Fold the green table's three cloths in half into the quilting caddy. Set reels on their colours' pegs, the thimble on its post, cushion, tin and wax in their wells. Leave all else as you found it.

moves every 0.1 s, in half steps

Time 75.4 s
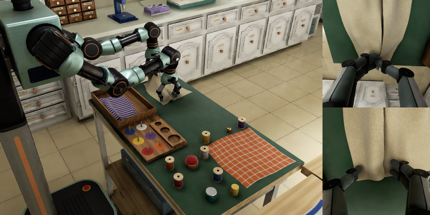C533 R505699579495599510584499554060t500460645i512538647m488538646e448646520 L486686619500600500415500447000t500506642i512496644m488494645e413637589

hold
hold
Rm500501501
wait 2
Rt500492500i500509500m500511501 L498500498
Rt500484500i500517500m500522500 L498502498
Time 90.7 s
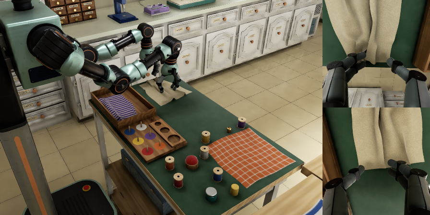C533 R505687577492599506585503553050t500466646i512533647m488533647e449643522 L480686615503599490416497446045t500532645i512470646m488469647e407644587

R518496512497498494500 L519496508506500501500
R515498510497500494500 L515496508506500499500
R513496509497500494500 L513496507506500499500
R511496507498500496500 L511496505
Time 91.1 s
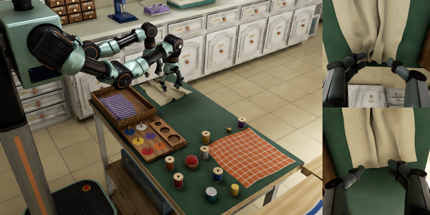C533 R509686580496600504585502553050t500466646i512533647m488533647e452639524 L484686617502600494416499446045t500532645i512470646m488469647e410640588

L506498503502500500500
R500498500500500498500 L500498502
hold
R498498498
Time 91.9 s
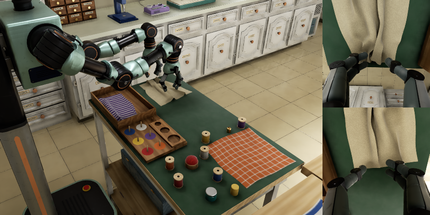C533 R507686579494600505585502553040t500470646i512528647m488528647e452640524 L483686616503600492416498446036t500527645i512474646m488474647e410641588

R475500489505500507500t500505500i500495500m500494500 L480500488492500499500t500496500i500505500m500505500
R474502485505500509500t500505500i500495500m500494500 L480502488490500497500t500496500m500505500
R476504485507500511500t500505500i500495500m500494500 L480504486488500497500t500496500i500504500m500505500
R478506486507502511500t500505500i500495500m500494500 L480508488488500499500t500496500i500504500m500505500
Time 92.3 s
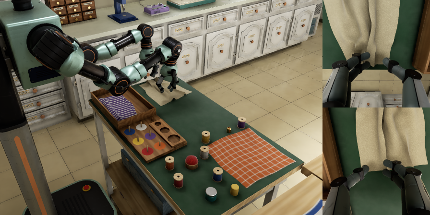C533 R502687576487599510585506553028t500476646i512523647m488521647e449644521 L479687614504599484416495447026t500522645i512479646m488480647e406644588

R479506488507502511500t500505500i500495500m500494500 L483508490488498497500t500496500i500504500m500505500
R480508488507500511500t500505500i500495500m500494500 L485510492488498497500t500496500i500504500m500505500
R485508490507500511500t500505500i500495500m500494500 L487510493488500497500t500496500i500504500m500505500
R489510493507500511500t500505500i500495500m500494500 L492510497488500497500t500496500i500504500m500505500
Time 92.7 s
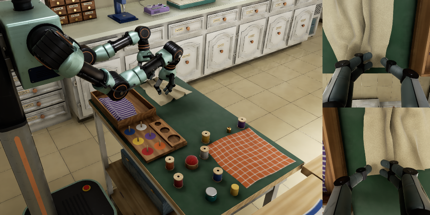C533 R498689575479596516584510553016t500482646i512517647m488514647e449648517 L477690612506597475416492447016t500517645i512484646m488485647e403647590

R493510495507500511500t500505500i500495500 L494512499488500497500t500496500i500504500m500505500
R498512496507502509500t500505500i500495500 L498514498488498499500t500496500i500504500m500504500
R498514496505502509500t500501500i500499500 L498514500490498499500t500496500i500505500
R498516498503500508500t500505498i500496499m500495498 L498514500494500499500t500498499i500501499m500502499
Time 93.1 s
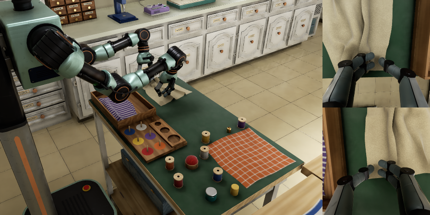C533 R498693574472594520584514553007t500487646i512513647m488510647e451648514 L476693612507594467416488447006t500513645i512489646m488490647e402647593

R500516498t500502500i500497500m500499500 L498514498t500493497i500505498m500507497
R498514498t500504499i500497499m500497499 L498512498t500499500i500501500m500502500
R498512498t500506498i500495498m500495498 L498510498t500495499i500504499m500504499
R498508498t500500501i500499500m500501500 L498506498t500493497i500507498m500505498
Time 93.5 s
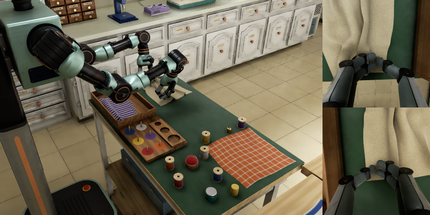C533 R498696574471593520584515553000t500492644i512508645m488506645e451648514 L476696612507594467416488447000t500508644i512492645m488494645e402647594

Rt500498501i500501501m500503501 Lt500501501i500499501m500497501
hold
Lt500505503i500496502
hold
hold
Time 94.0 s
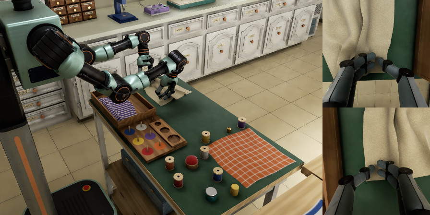C533 R498696574471594520584514553003t500489645i512510647m488510647e451649514 L476696612507594467416488447003t500511645i512491646m488491647e402647594

R498502500 L498504500
R498510500 L498510500
R498510500 L498510498
R498506498 L498506498
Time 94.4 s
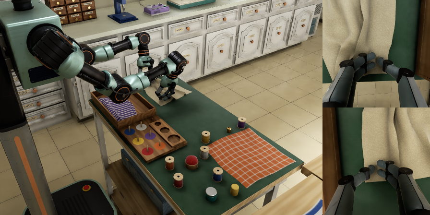C533 R498698574471594520584514553003t500489645i512510647m488509646e451648514 L476698612507594467416488447003t500511646i512490647m488491646e402647594

hold
R498504496500500500500
Lm500498501
hold
Rm500502501
hold
Lm500497502
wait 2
R495504495m500503501 L494504497498500500500m500496502
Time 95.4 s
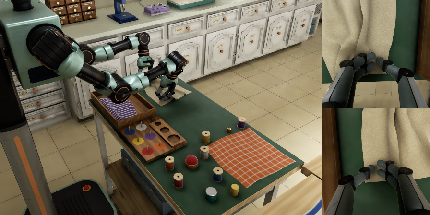C533 R498698574472594521584514553003t500489645i512510647m488509646e451649514 L477698612508594467416488447003t500511646i512490647m488491646e402647594

R491504493m500503502 L489502493
R489504491 L487504491
R489506491 L485504490
R487506489 L485506490
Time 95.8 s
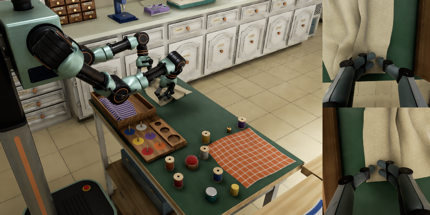C533 R497698574472594521584513553004t500489645i512510647m488512647e450650513 L475697611508594467416489447006t500511646i512490647m488486648e400649593

R487506489m500499500 L484506488m500502500
R484508488 L482506488m500505500
R484508488m500495499 L482508486m500507499
R484506488m500492498 L482506486m500509498
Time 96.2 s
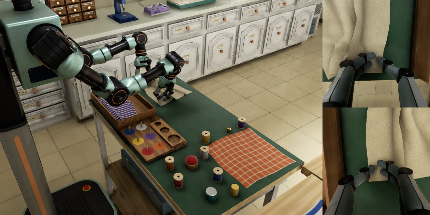C533 R495697573473594521584512553006t500489645i512510647m488516648e448651512 L473697610509594467416489447007t500511646i512490647m488483649e398651591

R485506490m500491498 L482506486m500511497
R487504489m500491498 L485504490m500510497
R487502491 L485502490m500508498
R489502491 L487500491m500504499
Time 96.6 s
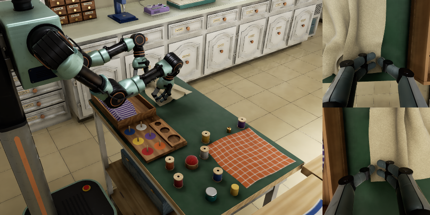C533 R493698571472594521584514553002t500489645i512510647m488507646e446653511 L470698608508594466416488447002t500511646i512490647m488493646e396653589

R489502493 L489500493m500498500
R491502493 L489500493
R489502491m500500499 L489502491m500496501
R489504491m500501500 L489504491m500497501
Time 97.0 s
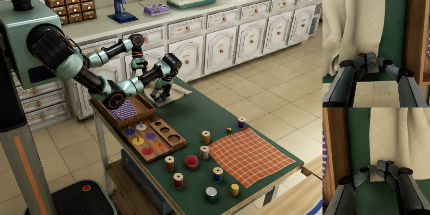C533 R492698570472594521584514553002t500489645i512510647m488507646e445654511 L468698607508594466416488447003t500511646i512490647m488491646e395654588

R489504491 L487504491
R489502491m500501501 L485506490
R489504491 L485506490
R489506491m500499500 L484506488m500504500
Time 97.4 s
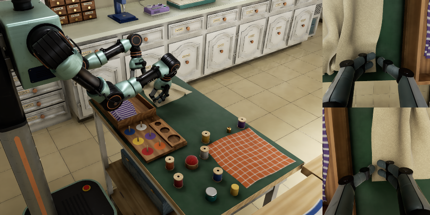C533 R490698569472594521584513553004t500489645i512510647m488511647e443655510 L467698606509594467416489447006t500511646i512490647m488486647e393656587

R487506489 L484506488
R485506490 L485506490m500506499
R487506489m500496499 L483506490m500507498
R487506489m500495499 L482506488m500508498
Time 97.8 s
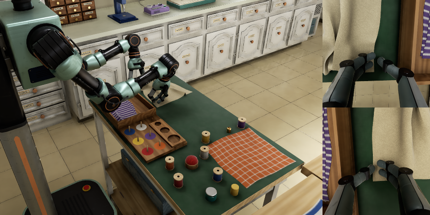C533 R489698568472594521584513553005t500489645i512510647m488513647e441656509 L465698605508594467416489447005t500511646i512490647m488487647e392657585

R485504490 L485504490m500508498
R485504490m500495499 L487502491
R487504491m500495499 L487500491
hold
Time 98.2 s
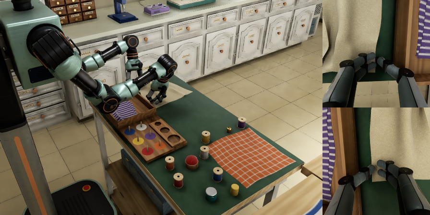C533 R487698566472594521584513553003t500489645i512510647m488510646e439658508 L462698603508594466416488447002t500511646i512490647m488493646e390659583

Lm500501500
Lm500498501
Rm500498500 Lm500497501
Rt500497500i500503500m500501500 Lt500502500i500498500m500494501
R496496498t500489500i500511500m500511500 L500494500t500510500i500489500m500484501
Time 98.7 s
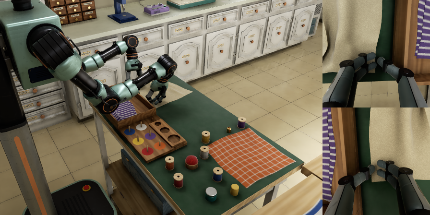C533 R487698566472594521584514553003t500489645i512510647m488508646e439658508 L462698603507594466416487447003t500511646i512490647m488493646e390659583

R498488500500500500500t500481500i500519500m500520500 L502486500502500500500t500518500i500481500m500473500
R502482504500500498500t500478500i500522500m500528500 L504480502t500519500i500482500m500476500
R504478504t500484500i500517500m500520500 L504478502502500500500t500517499m500488500
R506478503498500498500t500491500m500510500 L504480504504500500500t500512499i500494500m500497500
